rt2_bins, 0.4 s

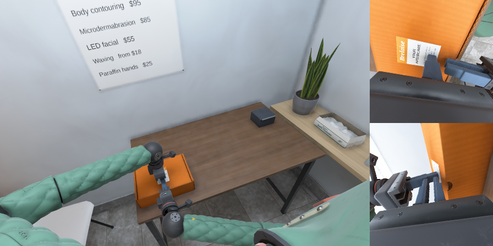R 593 247 111, 98 -8 -18, -18 1 -98, 12. L 633 248 98, -1 0 -100, -100 9 1, 0. Base. Camera 100 245 856, 74 -22 -64, -37 -92 -12

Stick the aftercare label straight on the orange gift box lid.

0 128 128 128 128 128 128 228 128 128 125 128 128 128 255 128 128 128
